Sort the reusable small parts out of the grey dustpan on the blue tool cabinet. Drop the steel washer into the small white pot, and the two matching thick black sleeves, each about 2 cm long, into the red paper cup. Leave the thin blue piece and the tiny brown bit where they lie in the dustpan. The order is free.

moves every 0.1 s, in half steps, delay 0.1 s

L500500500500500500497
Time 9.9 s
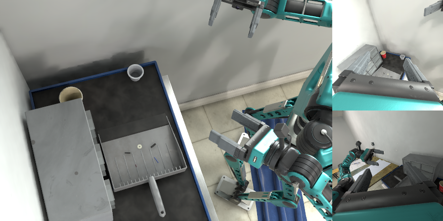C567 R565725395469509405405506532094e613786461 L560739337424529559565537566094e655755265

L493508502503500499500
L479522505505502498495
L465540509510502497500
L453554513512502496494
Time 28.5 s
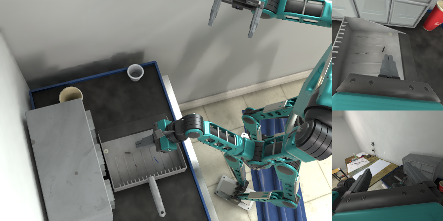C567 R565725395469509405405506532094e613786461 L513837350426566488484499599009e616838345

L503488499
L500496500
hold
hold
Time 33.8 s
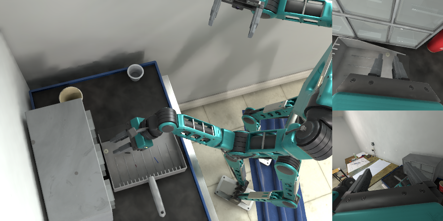C567 R565725395469509405405506532094e613785461 L493835347428566478471500596029e598831351

L491500497494492517496
L488502498492490523500
L487502495491488524497
L485502495490488526500
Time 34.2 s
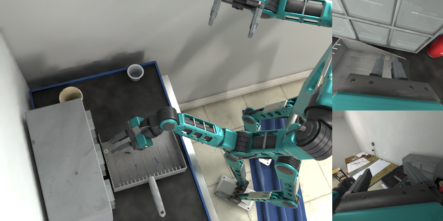C567 R565725395469509405405506532094e613785461 L490835346421553469464501593022e602833352

L484502496490490526500
L482506496492492521500
L481512495495494513500
L486514497
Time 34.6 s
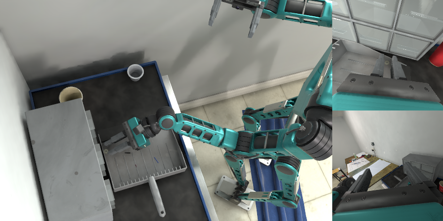C567 R565725395469509405405506532094e613785461 L487836345416539461458500591022e603833352

L492518497499500502500
L497514497
L498512499
hold
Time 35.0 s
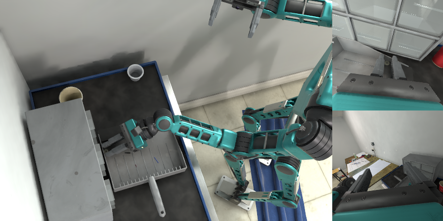C567 R565725395469509405405506532094e613785461 L485839345416537461458500591022e602833352

hold
hold
L501504498501500498497
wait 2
L502504501500500500497
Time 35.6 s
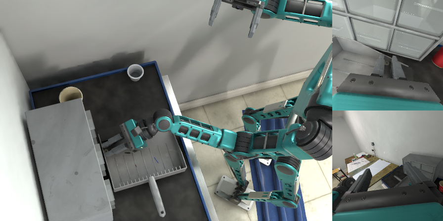C567 R565725395469509405405506532094e613786461 L485840345416537461458500591019e602833352

hold
L500504500499500497497
hold
L500504500501500498497
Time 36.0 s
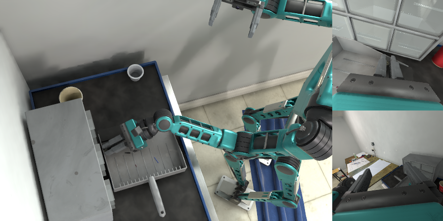C567 R565725395469509405405506532094e613786461 L485839345416536461458500591014e602833352

hold
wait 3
L506500500e502502494
L510496502501500498500
L513488505502502494500
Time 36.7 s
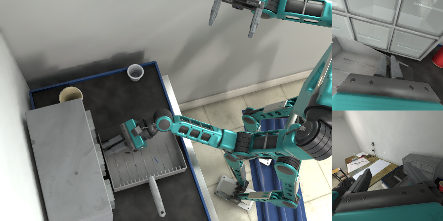C567 R565725395469509405405506532094e613785461 L486839345416537461458500591014e603833351

L517482506503504492500
L519480507504506489500
L519482507505508487500
L519484507505508487500
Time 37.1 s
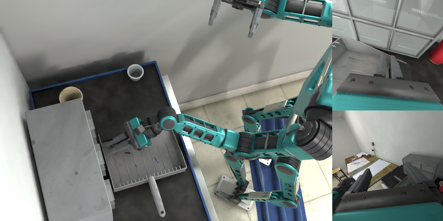C567 R565725395469509405405506532094e613785461 L489836346417543464460500592014e604834351

L517486506505508487500
L513488505504506489500
L509490503503506492500
L506494502
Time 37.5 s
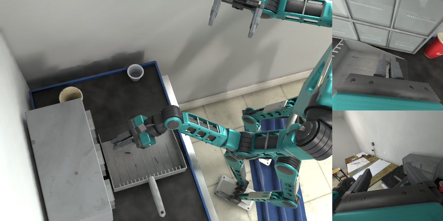C567 R565725395469509405405506532094e613785461 L493833347420552471466500594014e604833352

L502498501501500498500
hold
hold
L502482505500502500500
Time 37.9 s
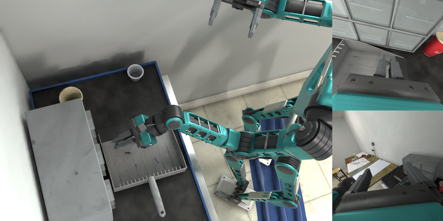C567 R565725395469509405405506532094e613785461 L494832348420553472467500594014e604833352

L506464517500506500500
L518458545501512498500
L527462572500520494500
L534472593500528494500e508498520
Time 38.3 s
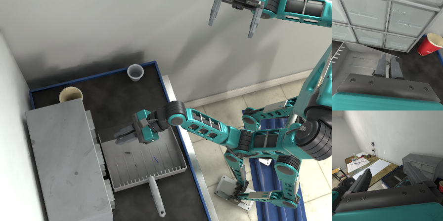C567 R565725395469509405405506532094e613785461 L496825355419555478474500597014e603832356

L539486604500530494500e512500519
L538496605501530492500e515498524
L537498607501530492500e516496527
L536500607500530494500e514494526
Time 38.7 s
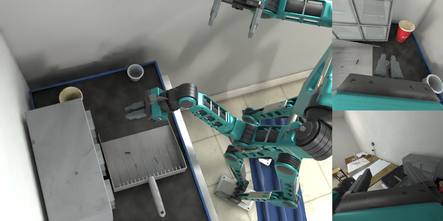C567 R565725395469509405405506532094e613785461 L504822378419559497496501600014e606832361

L531504601500528494500e509492527
L521506589502522494500e504492525
L511506574501516496500
L505508557501510498500
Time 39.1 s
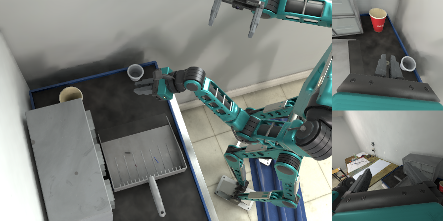C567 R565725395469509405405506532094e614786461 L510823397422562510514500599014e607830365

L499508538
L497506520500502500500
hold
L500500500
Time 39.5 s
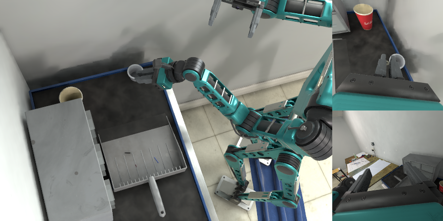C567 R565725395469509405405506532094e613785461 L510824406423563514518500598014e607829369

hold
L499500502
L494504517
L488506532
L487514540
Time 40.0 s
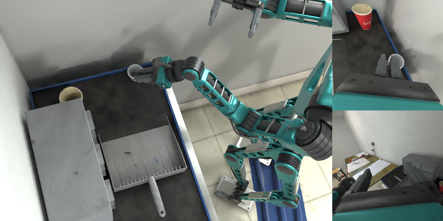C567 R565725395469509405405506532094e613785461 L509825408423563514519500598014e606828369

L487522540501500498500
L492526529
L495524513500500500508
L499516504
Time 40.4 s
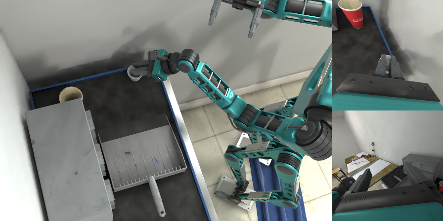C567 R565725395469509405405506532094e613785461 L506829416424563514518500598014e605826373

L500506500
hold
hold
hold
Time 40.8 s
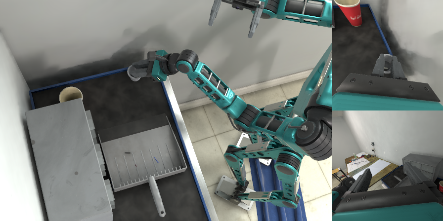C567 R565725395469509405405506532094e613785461 L506831416424563514518500598022e605826372

hold
L501482492
L499468480
L496464454501498498500e486502486
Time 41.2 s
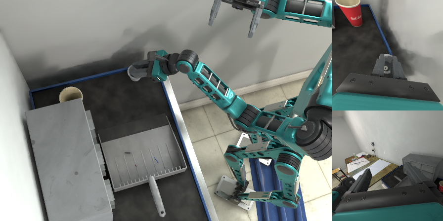C567 R565725395469509405405506532094e613785461 L506828415424563514518500598022e605826372

L494472428499496496500e486508474
L495482409500496494500e490512469
L496490401498496493503e492514463
L495498398498494495500e491514461
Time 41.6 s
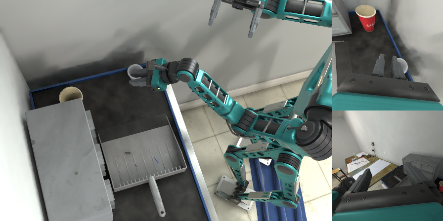C567 R565725395469509405405506532094e614785461 L506823401426565513516499599022e603827368

L493502397500494494500
L493506395500494494500e499508478
L493506397498494495500e507500509
L495512398498496495500e507492528
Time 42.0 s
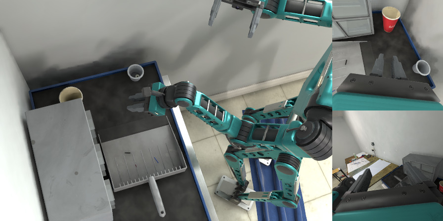C567 R565725395469509405405506532094e614785461 L505824375428569509512499599025e602830361

L494516400498496493500e500486534
L494520406498494493500e492482533
L493524414498494495500e488480527
L493530431499496497500e490482522
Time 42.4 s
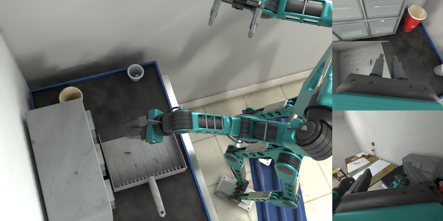C567 R565725395469509405405506532094e613785461 L504827353431572506508499600025e601826368

L494534453499496497500e493486519
L496532475e499492515
L497526490e503496510
L499516497e502498505
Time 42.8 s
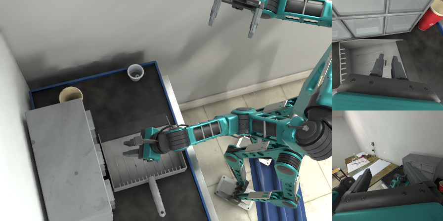C567 R565725395469509405405506532094e614786461 L503834344432574505507500600025e600825370

L500504500500500500500
L500500500
hold
L500502500500500500496
L497508501
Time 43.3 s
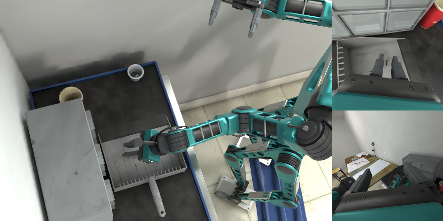C567 R565725395469509405405506532094e614785461 L502836344432574505507500600025e600824371

L497516501501498498493e502498507
L497518501e501496509
L497516503502500501500e504496508
L497512501e502498505
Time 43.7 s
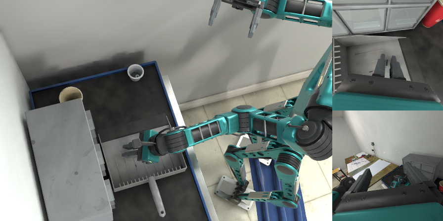C567 R565725395469509405405506532094e613786461 L502838344433574504506499600018e601824372

L498510499e501498503
hold
hold
L501500503500500500483
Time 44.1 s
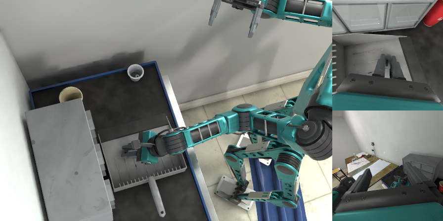C567 R565725395469509405405506532094e614785461 L501840344433574505506499600018e601824373

hold
L500500500
hold
hold
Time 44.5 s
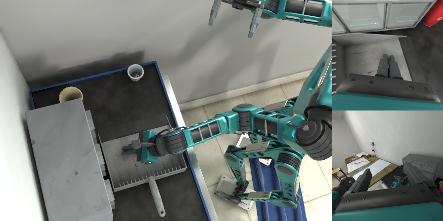C567 R565725395469509405405506532094e614785461 L502840345433574505506499600004e601824373

hold
hold
hold
L500480500
L499458502
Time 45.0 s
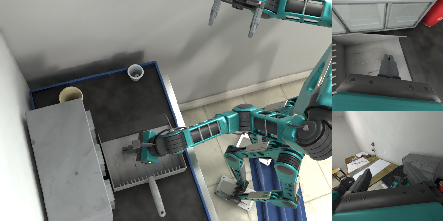C567 R565725395469509405405506532094e614785461 L502840345433574505506499600003e601824373

L495434509
L489418517499498502500
L479412533498496506500
L471418551499494508500
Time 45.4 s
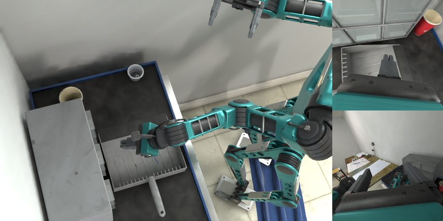C567 R565725395469509405405506532094e614785461 L500824347431573504505499600003e596819375

L462436569500492511500e485482512
L453454581500492513500e489498494
L444474584499492515500e489496494
L438484582501492515500e487484506
